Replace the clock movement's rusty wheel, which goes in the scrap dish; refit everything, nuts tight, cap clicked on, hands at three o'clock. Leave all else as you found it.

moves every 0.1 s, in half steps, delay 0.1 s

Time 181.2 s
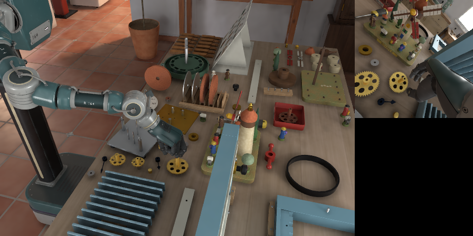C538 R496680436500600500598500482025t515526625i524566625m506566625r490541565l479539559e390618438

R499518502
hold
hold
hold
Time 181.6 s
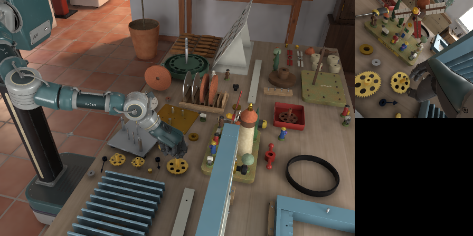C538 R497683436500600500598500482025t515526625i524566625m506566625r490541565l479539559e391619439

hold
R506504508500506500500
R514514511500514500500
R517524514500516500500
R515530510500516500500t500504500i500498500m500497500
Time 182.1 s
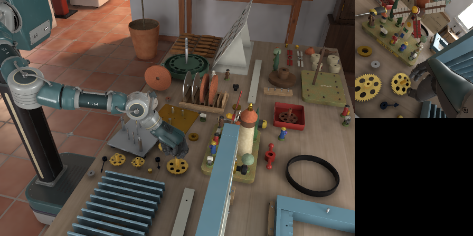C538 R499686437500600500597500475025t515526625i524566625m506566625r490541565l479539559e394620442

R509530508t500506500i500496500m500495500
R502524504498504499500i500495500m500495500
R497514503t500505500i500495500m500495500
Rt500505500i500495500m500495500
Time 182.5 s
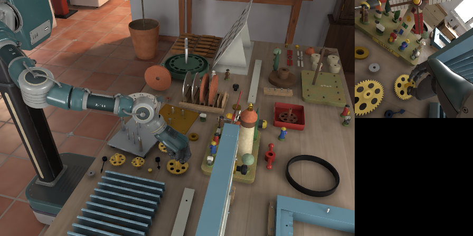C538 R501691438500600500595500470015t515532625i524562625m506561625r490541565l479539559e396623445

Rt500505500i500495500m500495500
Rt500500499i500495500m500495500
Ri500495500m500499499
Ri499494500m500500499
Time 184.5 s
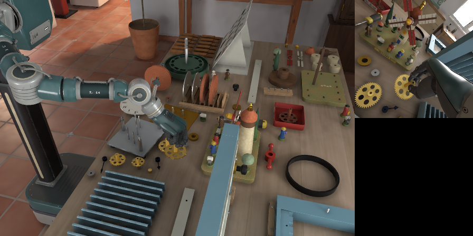C538 R499670441501600500597499475005t515536624i524556626m507555625r490542557l478542552e391613437

R467438550502474501500i499494498
R455440564500466500500
R442452584500456500500
R432466599500448500500
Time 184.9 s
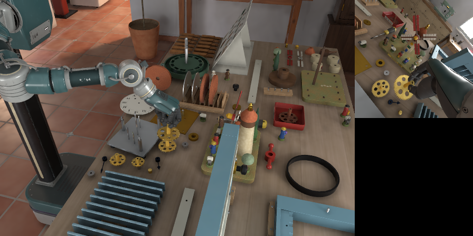C538 R491658452501600500600499497005t515535624i525555626m507555625r490542556l478541551e384608432

R427478605500442503500
R425488607500440503500
R427492608502442501500e482500490
R429496605502444501500e491500495
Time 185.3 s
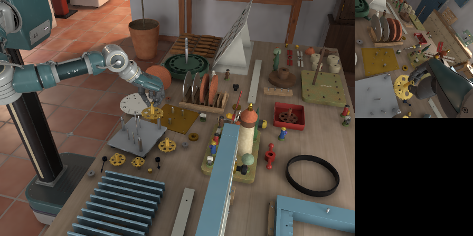C538 R475654474500600499592500539005t515535624i525555626m507555625r490542556l478541551e378608428

R442506587502454501500
R457524563502466501500
R476540527502482501500
R490548497
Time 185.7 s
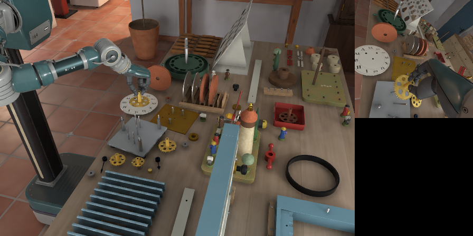C538 R464658490500600499576500565005t515535624i525555626m507555625r490542556l478541551e377610429

R496546486
R498540490
R498534496
R499526502
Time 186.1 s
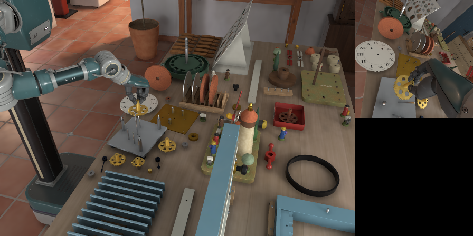C538 R463668487500600500576500565005t515535624i525555626m507555625r490542556l478541551e376614429

R497514503
hold
hold
hold
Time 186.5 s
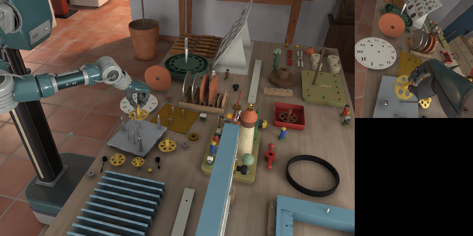C538 R463670487500600500576500565005t515535624i525555626m507555625r490542556l478541551e376615429

R500500503
R500504503
R500508503
R499510502500498497500
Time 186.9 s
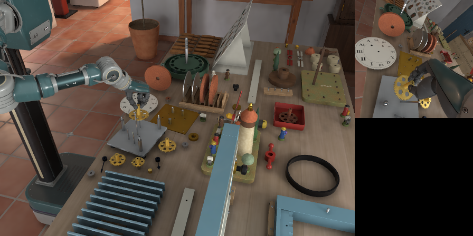C538 R464671487500600500576500565005t515536624i525555626m507555625r490542556l478541551e376615429

R497508503
R497504503500500500500t502508498m499495497
hold
hold
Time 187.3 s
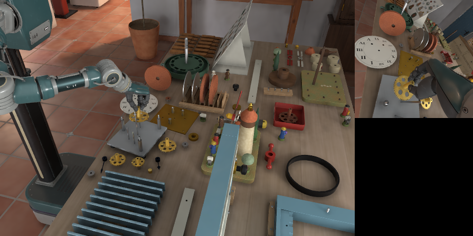C538 R464672487500600500576500565005t515535624i525555625m506554625r490542556l478541551e376616429

hold
R499510502
R499526502
R497544503m500497499e502512504
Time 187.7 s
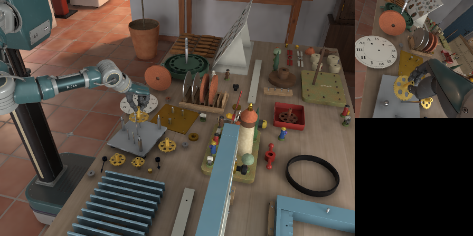C538 R464673487501600500576499565004t515535624i524554625m506553624r490542556l478541551e376617429

R497558503
R500548503
R499532504t501508498i499498499m500499500
R499516504t500503500i500499500m500499500
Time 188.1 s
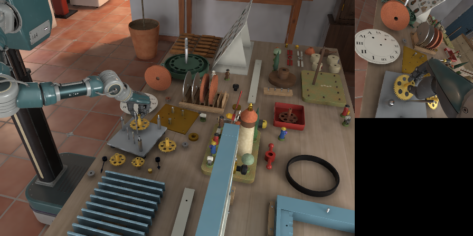C538 R463684487500600500576500565005t516534625i524554625m506553624r490542556l478541551e376620430

Rt500499500i500501500m500501500
Rm500502500
Rt500499499i500502500m500503500
Rt500499499i500503500m500503500
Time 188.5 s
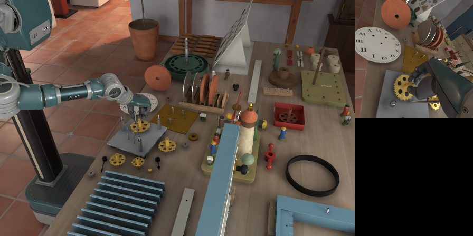C538 R464685487500600500576500565009t515531625i524555625m506554624r490542556l478541551e376621431

Rt500495499i500508500m500507500r500499501l500499501
Rt500493500i500510500m500510501r500497503l501499504
Rt500495500m500509501r500498506l500499503
Rt500499500i500505500l501498503
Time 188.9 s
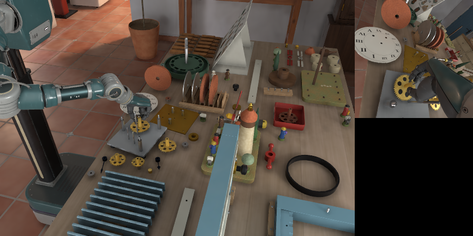C538 R464685487500600500576500565023t515526624i524564625m506563625r490540558l478540554e376621431

Rt500502500r500500503l501499504
Rm500501500r500500502l501499504
Rr500500502l500500503
Rr500500502
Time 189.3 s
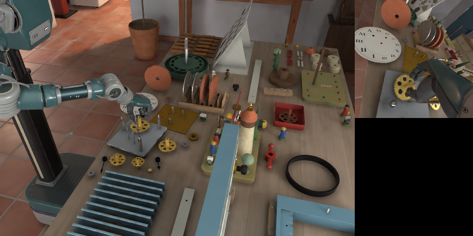C538 R464685487500600500576500565025t515527624i524567625m506566625r490540564l479539558e376621431

Rr500500502l500500501
R499496504
R499480504r500500501
R499462502
R500444500
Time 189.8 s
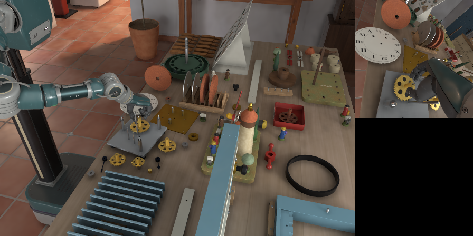C538 R464682487500600500576500565025t515527624i524567625m506567625r490540565l479539559e376619430

R500434500500502500500
R505430494500508500500
R511434486500514500500
R523440475500522500500e504470495
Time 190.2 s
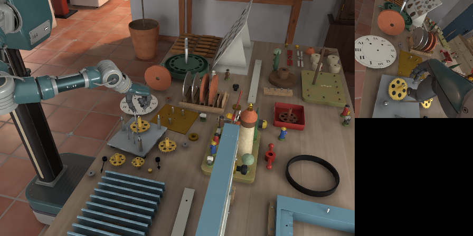C538 R465669486501600500578499562025t515527624i524567625m506567625r490540566l479539559e375614428

R536448459500534500500
R552462437499550502500
R566480420499564502500
R574500413498570499500
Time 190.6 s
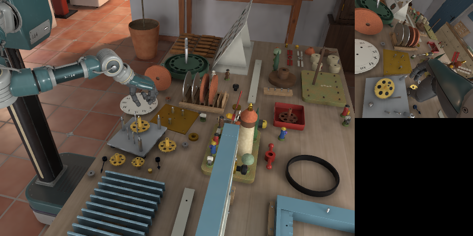C538 R474659474500600500593500536025t515527624i524567625m506567625r490540566l479539559e378610429

R570520418498566499500
R547556443498548499500
R523586469498526499500e517532517
R506590489498510499500e510532513
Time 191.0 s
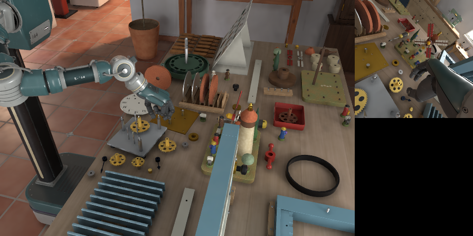C538 R487667459500600500600500495025t515527624i524567625m506567625r490540566l479539559e384614433

R500574500
R497552503
R497534503
R497516503
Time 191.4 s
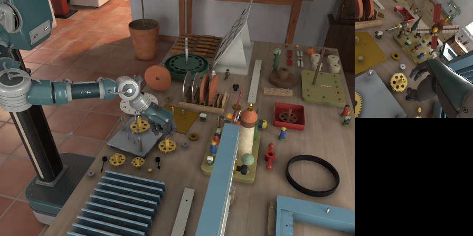C538 R488681458500600500600500493025t515527624i524567625m506567625r490540566l479539559e385619435

hold
hold
R506506508500504500500
R514516517499506502500
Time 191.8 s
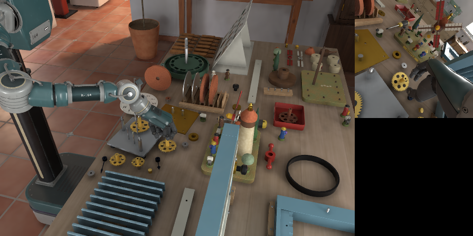C538 R488683458500600500600500492025t515527624i524567625m506567625r490540566l479539559e385619435

R518524520
R514530517498504499500t500502500i500498500m500498500
R507530511t500505500i500496500m500496500
R501524506m500496500
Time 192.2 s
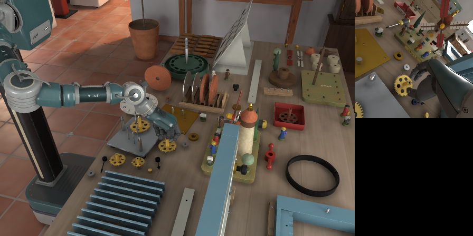C538 R491689461500600500599500489023t515528624i524566625m506566625r490540566l479539559e389623439

R497512503t500504500i500496500m500496500
Rt500504500i500496500m500496500
Rt500504500i500496500m500496500
R499498502t500504500i499496500m500495500
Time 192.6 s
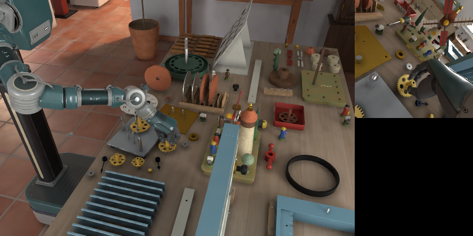C538 R491692462500600500599500489012t515533624i524561625m506560625r490540566l479539559e389624440

Rt500504500i499495500m500495500
Rt500502500i500495500m500495500
Ri500499500m500500499
Rt500507498i499499499m500499499r500501499l500500499
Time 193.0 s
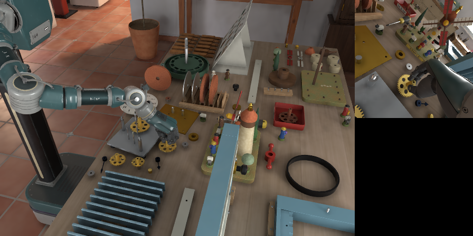C538 R491691461500600500599500489007t515534625i524557626m506556625r490540566l479539559e389624440

Rt501512496i499498498m500497498r500500497l501500497
Ri499496498
Ri499495499m500494498r500500497l501501497
Rr500500497l501500497
